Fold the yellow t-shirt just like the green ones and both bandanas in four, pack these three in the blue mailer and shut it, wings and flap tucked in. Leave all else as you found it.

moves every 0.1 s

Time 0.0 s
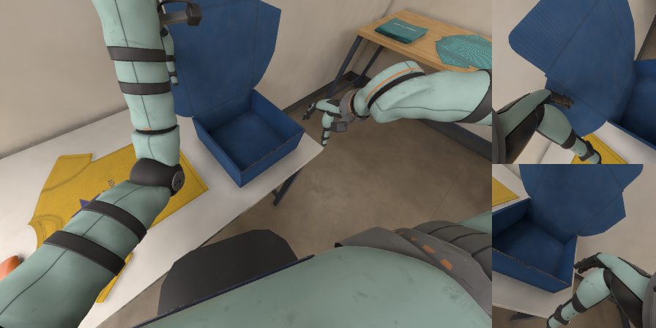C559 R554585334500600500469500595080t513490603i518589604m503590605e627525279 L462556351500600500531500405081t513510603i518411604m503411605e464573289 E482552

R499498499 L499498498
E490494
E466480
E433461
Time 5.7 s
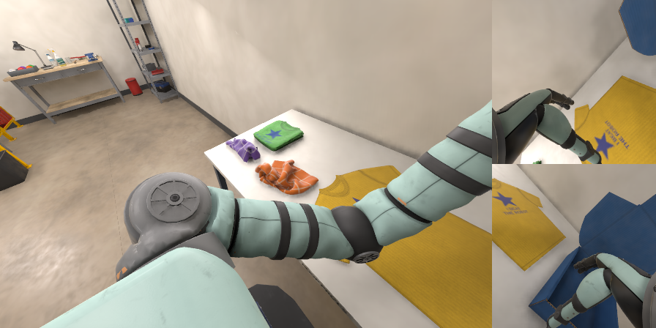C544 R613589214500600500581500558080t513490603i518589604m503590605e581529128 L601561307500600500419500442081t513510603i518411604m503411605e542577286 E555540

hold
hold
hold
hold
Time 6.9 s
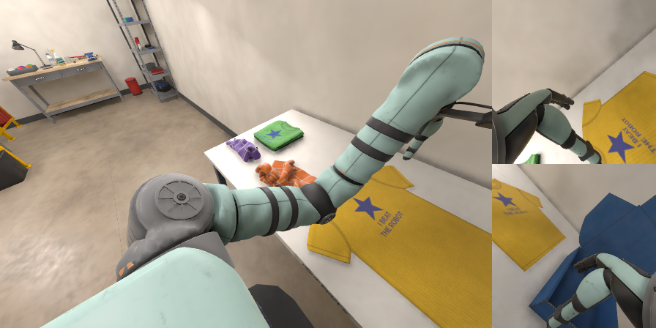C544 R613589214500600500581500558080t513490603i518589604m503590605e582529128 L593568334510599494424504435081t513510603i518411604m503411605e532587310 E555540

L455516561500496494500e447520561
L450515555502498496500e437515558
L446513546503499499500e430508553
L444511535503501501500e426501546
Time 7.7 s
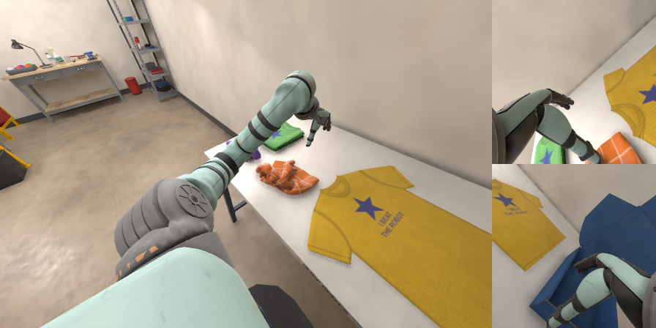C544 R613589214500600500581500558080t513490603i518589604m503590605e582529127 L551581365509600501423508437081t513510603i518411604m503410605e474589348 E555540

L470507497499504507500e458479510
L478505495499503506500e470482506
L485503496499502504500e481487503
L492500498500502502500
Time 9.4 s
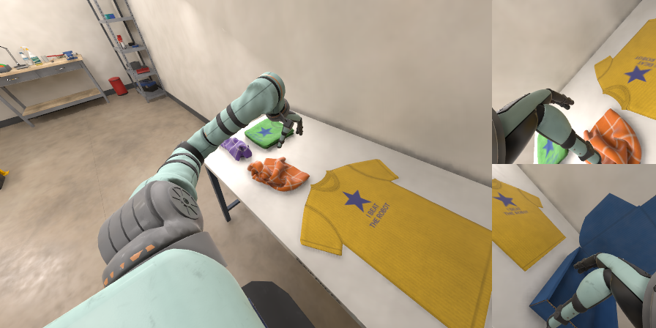C545 R615589225500600500575500566080t513490603i518589604m503590605e592529136 L526583367500600500425500434081t513510603i518411604m503410605e447580347 E549541

E394516
E373519
E366520
E373518
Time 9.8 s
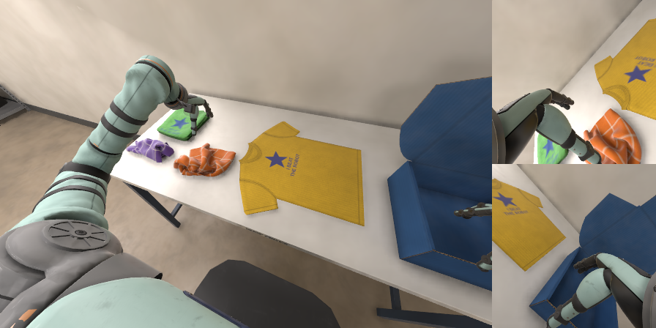C552 R603587284500600500531500595080t513490603i518589604m503590605e630527197 L455581360500600500470500405081t513510603i518411604m503410605e397578303 E518545

E395515
E428510
hold
hold
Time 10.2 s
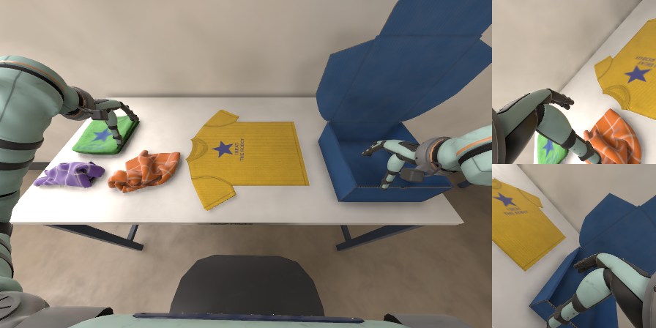C555 R584586312500600500501500600080t513490603i518589604m503590605e635526236 L419581341500600500499500400081t513510603i518411604m503410605e381577268 E501548

hold
hold
hold
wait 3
Re501504501
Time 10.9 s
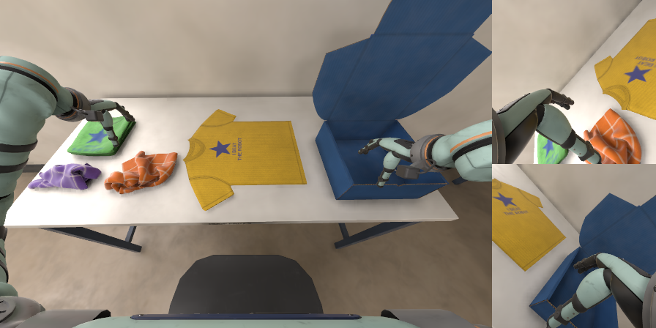C555 R582586313500600500500500600080t513490603i518589604m503590605e635526238 L417581339500600500501500400081t513510603i518411604m503410605e380577266 E500548

hold
Re503508501
hold
Re502508502
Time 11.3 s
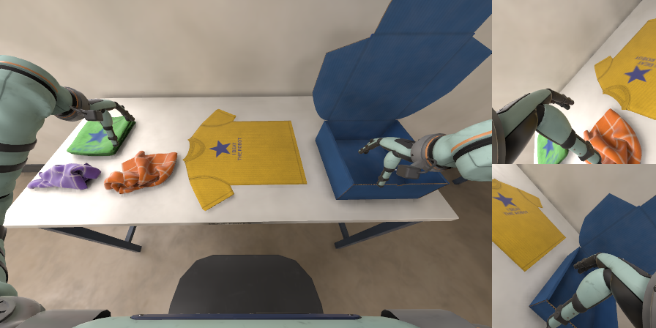C555 R582586313500600500500500600080t513490603i518589604m503590605e636529238 L417580339500600500501500400081t513510603i518411604m503410605e380577266 E500548

Re503512502
Re504515502
Re504519503
Re505526503
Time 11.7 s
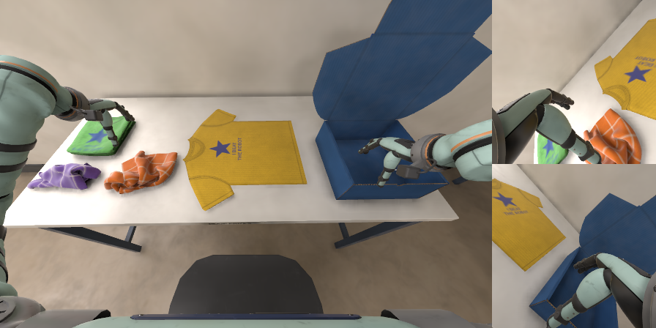C555 R582586313500600500500500600080t513490603i518589604m503590605e638536239 L417580339500600500501500400081t513510603i518411604m503410605e380577266 E500548

Re505535504
Re503541506 Le500500500
R498499500t500503501i500497501m500497500e500538510 L502499500t500497501i500503501m500503500
R492499507t500509501i500491501m500491500e498516519 L509501501t500492501i500509501m500509500
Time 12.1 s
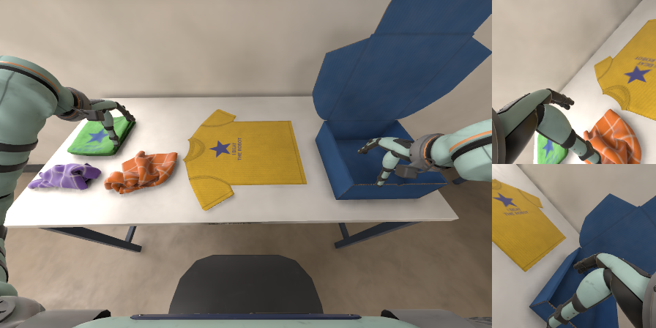C555 R581586314500600500499500600080t513491604i518587605m503588605e639553242 L418581340500600500501500400081t513509604i518413605m503412605e380577267 E500548

R485500514t500512501i500489501m500488500e496498529 L516505502t500488501i500511501m500512500
R478502521t500512500i500488500m500488500e493506540 L523509505t500488500i500512500m500512500
R474504526t500503500i500499500m500499500e487522548 L528512506t500497500i500501500m500501500
R472508530t500516500i500490500m500495500 L531516507t500484500i500510500m500505500
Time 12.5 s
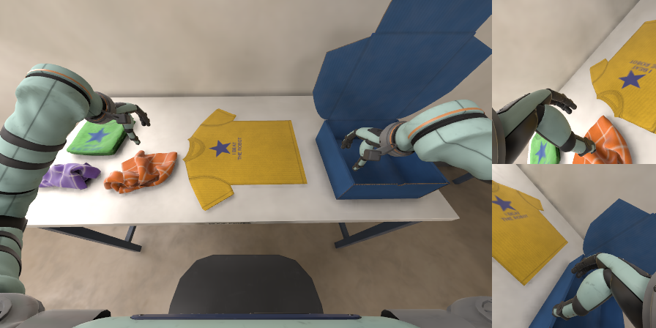C555 R573587322500600499500501600060t513503605i518576606m503577605e635556259 L427584342499600500501500400061t513497605i518424606m504423605e384578272 E500548

R472512530t500504500i500496500m500495500 L531519506500500499500t500496500i500504500
R475515529501499500500t500511500i500494500m500495500 L528521505t500489500i500506500e520519511
R481516527t502522495i500486498m500490498 L525523505t501477495i500514498m500511498
R488519524t500496500i500501500m500499500 L521525506t500504500i500499500m500501500
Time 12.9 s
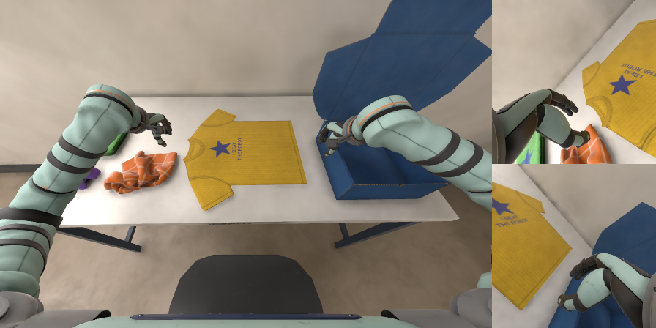C555 R562595337501600499499501600032t514522603i518563605m504568604e625568275 L441596345500600499501499400032t513478604i518437605m504432604e392586277 E500548

R493523523 L518526505
R497528521t499485501m500504501 L516529505
R498533520 L514532505
R499535517 L511531504
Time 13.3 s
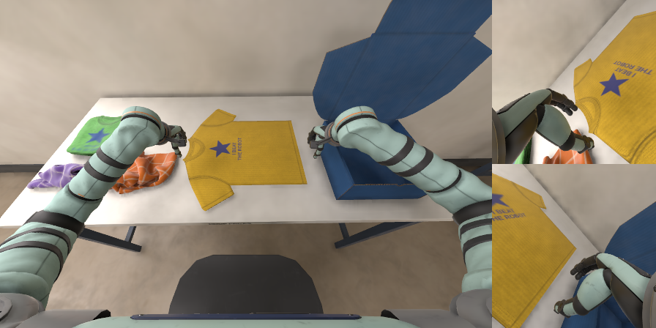C555 R560608347501600499498501600052t513507605i518571606m503572605e619577278 L448610348500600499501499400052t513493605i518429606m503428605e399594276 E500548

R500533513 L508528503
R500528509 L505524502
R500521506 L503517501
R501512502 L501508500
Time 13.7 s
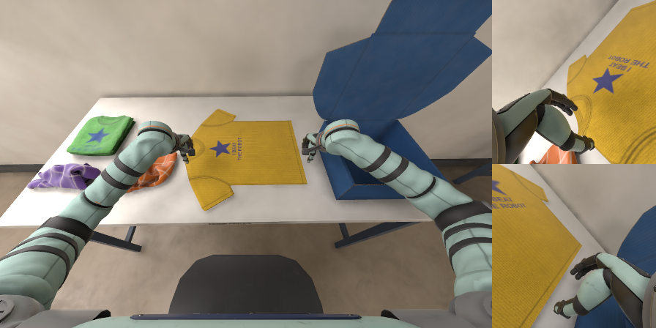C555 R560620351500600499499501600052t513507604i518571606m503572605e615585278 L450620349500600500501500400053t513494605i518429606m503428605e402599274 E500548

R501503500
hold
hold
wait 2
R500497498
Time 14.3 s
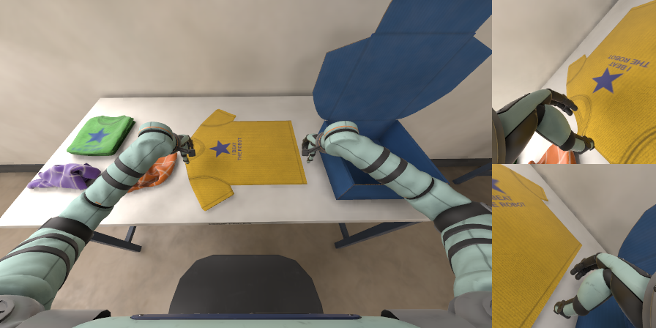C555 R560620351500600500499500600052t513507604i518571606m503572605e615585277 L450620349500600500501500400053t513494605i518429606m503428605e402599274 E500548

hold
hold
L500499499
R498502499 L499502499
R496506500 L497507498
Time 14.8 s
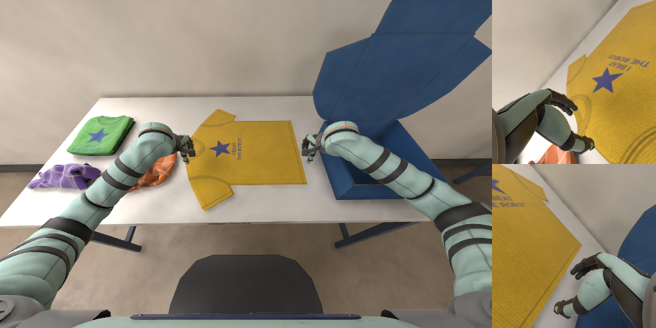C555 R560620351500600500499500600052t513507604i518571606m503572605e615585277 L450620349500600500501500400053t513494605i518429606m503428605e402599274 E500548

R495512500 L496512498
R494516500 L495516498
R495518499 L495518498
R496518499 L496518499
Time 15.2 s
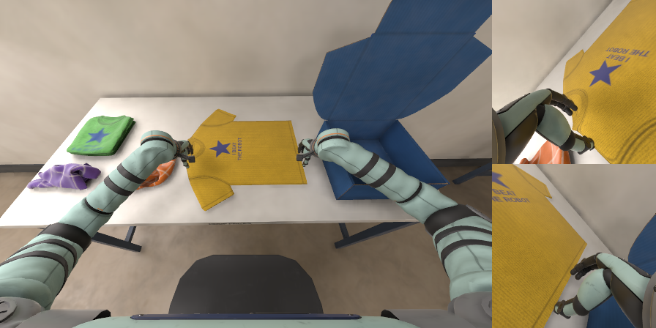C555 R557628351500600500499500600052t513507604i518571606m503572605e613589277 L448628349500600500501500400053t513494605i518429606m503428605e401601270 E500548

R498518499 L499518499
R500518499 L500518499
R500514499 L500514498
R500509499 L500509498
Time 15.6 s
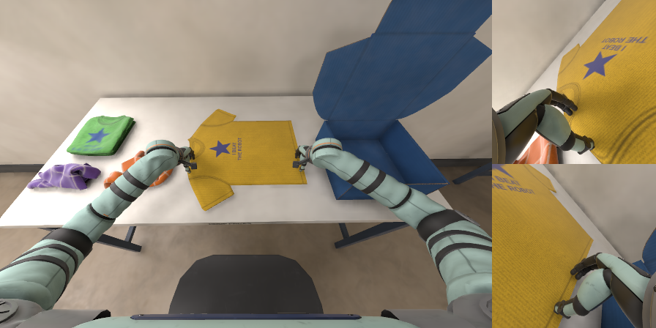C555 R557636351500600500499500600052t513507604i518571606m503572605e611593275 L447636349500600500501500400053t513494605i518429606m503428605e402603268 E500548

R500504499 L500504499
Lm500501500
Lt500494500i500504500m500503500
Lt500488499i500507499m500504499
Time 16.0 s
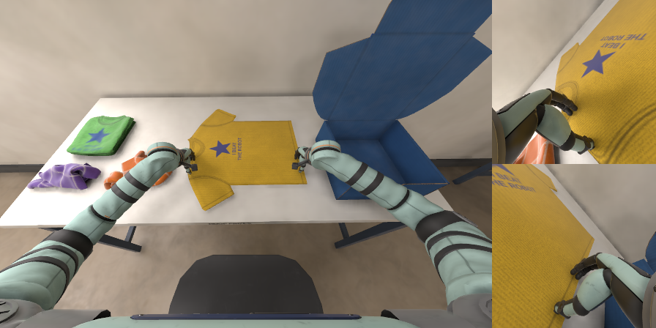C555 R557637351500600500499500600052t513507604i518572606m503572605e610593275 L447637349500600500501500400051t513493605i518429606m503429605e402604267 E500548

Lt500486498i500509499m500506499
Lt500488498i500509499m500507499
Lt500494499m500506500
Lt500499500m500505501
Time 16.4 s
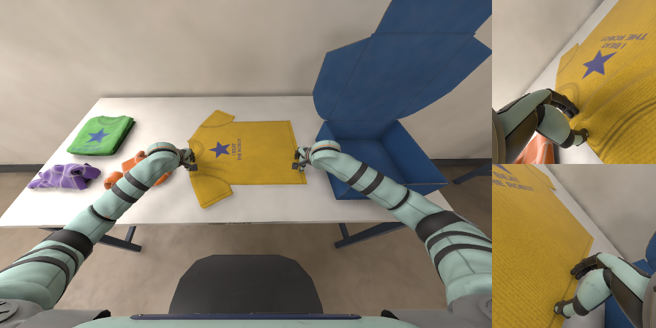C555 R557637351500600500499500600052t513507604i518572606m503572605e611593275 L447638349500600500501500400029t513479603i518439605m504436604e402604267 E500548

hold
Lt500502501m500503501
Lm500502500
hold
Lm500501500
Lt500501500i500501501
Li500500501
R500501499 L500500499
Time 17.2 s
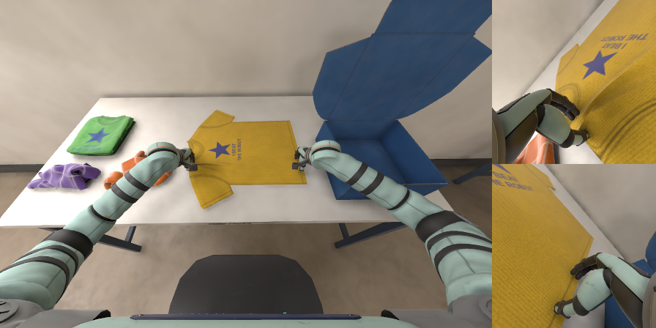C555 R557637351500600500499500600052t513507604i518572606m503572605e611593275 L447637349500600500501500400028t513481604i518440605m504440605e402604267 E500548

R500502499 L500502499i500501500m500501500
R500502499
hold
hold
Rt500505500i500498500m500496500 Lt500496499i500503499m500503499
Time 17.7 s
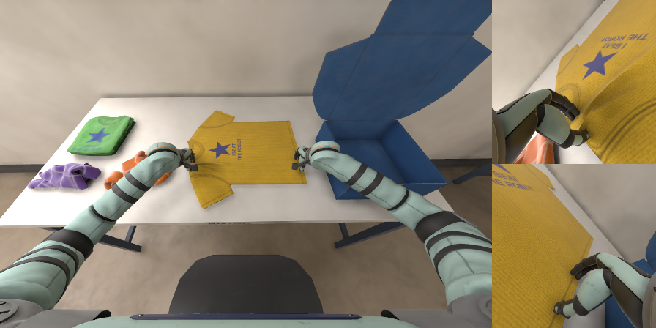C555 R557638352500600501499499600052t512506604i518571606m503572605e610594276 L447638349500600500501500400028t513481604i518441605m504440605e402604268 E500548

Rt500506500i500496500m500495500 Lt501484496i500511497m500506498
Lt503473491i499518494m500510497
Rt500505500i500496500m500495500 Lt503470487i499520493m500511497
Rt500505500i500496500m500495500 Li499515494m500509498
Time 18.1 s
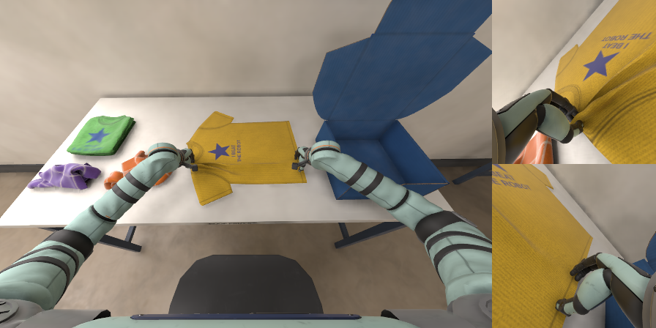C555 R557637351500600500499500600044t512511604i518569606m503567605e610594275 L447638349500600500501500400003t514465600i517450603m504449603e402604267 E500548

Ri500495500m500495500 Lt502480490i500516494m500508498
Rt500504500i500495500m500495500 Lt503479489i501517493m500508497
Rt500504500i500495500m500496500 Lt503478489i500518493m501509497
Rt500504500i500494500m500496500 Lt502477488i496518492m501510497
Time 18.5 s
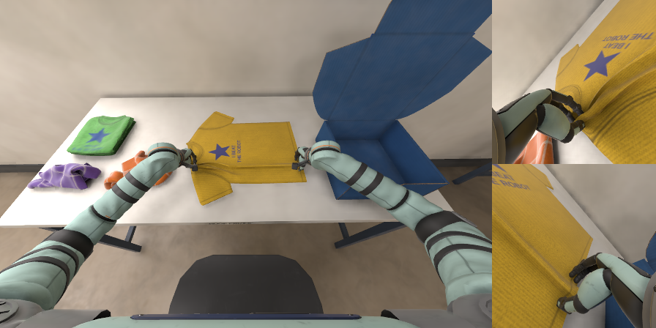C555 R557637352500600500499500600037t512514605i518565606m504563605e610594275 L447638349500600500501500400002t516466601i525454603m504450603e402604268 E500548

Rt500505500i500494500m500496500 Lt501475487i492514494
Ri500494500m500496500 Lt502473486i492515494m500511496
Rt500505500i500493500m500496501 Li495518492m500511496
Rt500505500i500493500m500496501 Lt503473485i497520490m500511495
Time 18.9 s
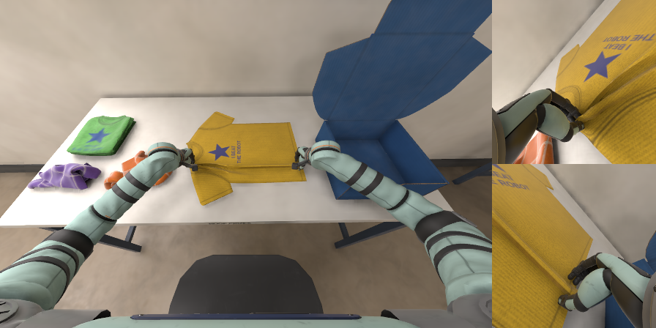C555 R557637352500600500499500600027t512518605i518558606m504558605e610594276 L447638349500600500501500400001t513466602i517453604m504452604e402604268 E500548

Rt500505500i500493500m500495500 Lt504472485i498521490m500512495
Rt500505500i500493500m500494500 Lt504472484
Rt500505500i500492500m500494500 Lt504471484
Rt500506500i500492499m500495500 Li499521489m500512494
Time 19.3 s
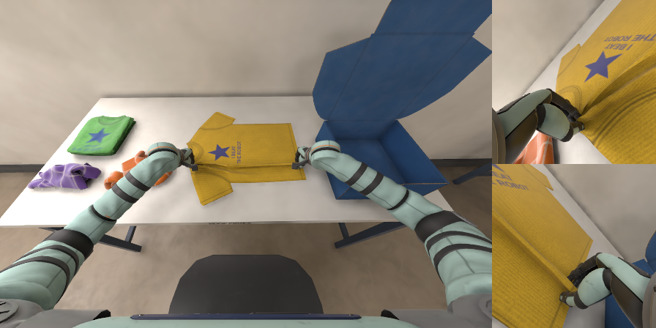C555 R557637352500600501499499600015t513523605i518550606m504551606e610594276 L447638349500600500501500400001t513467603i518454605m504453605e402604268 E500548

Rt500506500i500491499m500494500 Lt504470483
Rt500506500i500492499m500495500
R500502499t500506500i500493499m500495500
Rt500507499i500493498m500495500
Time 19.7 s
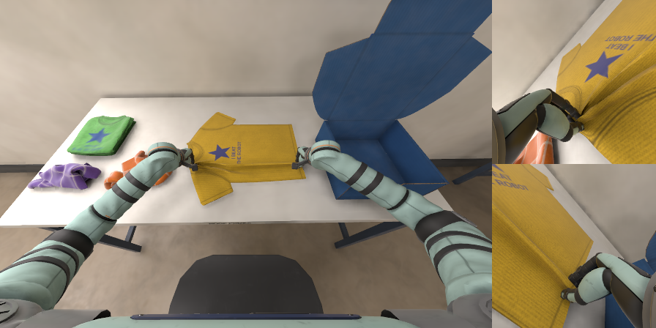C555 R557637352500600500499500600004t513527605i518543606m504545606e610594276 L447638349500600500501500400001t512467603i517454605m501453604e402604268 E500548

Rt500503499m500495500
Rm500494500
Rt500507498m500499499
Rt501521493i498488495m500496497
